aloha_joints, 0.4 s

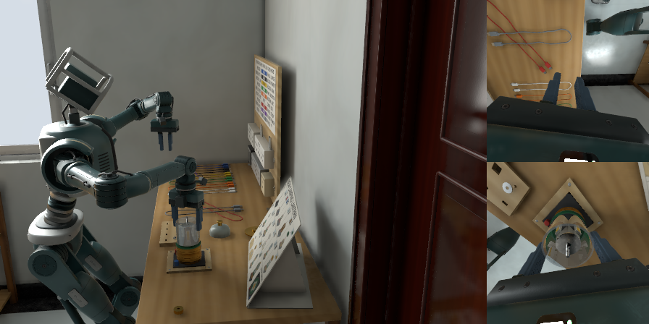R joints 92 61 -92 112 -89 90 -8, 422 -268 140, 0 0 -100, 86 -51 0, 79. L joints 108 60 -81 123 112 -106 142, 340 231 281, 0 0 -100, -97 26 0, 27. Torso joints 370. Base. Camera 440 -1783 805, 11 95 -29, 99 -12 -1
[1.889, 1.048, -1.407, 2.155, 1.957, -1.844, 2.482, 0.24, 1.602, 1.058, -1.600, 1.954, -1.555, 1.568, -0.145, 0.72, 0.370, 0.000, 0.000, 0.000]

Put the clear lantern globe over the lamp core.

[1.889, 1.048, -1.407, 2.154, 1.957, -1.844, 2.482, 0.24, 1.588, 1.057, -1.605, 1.954, -1.568, 1.555, -0.144, 0.65, 0.370, 0.000, 0.000, 0.000]
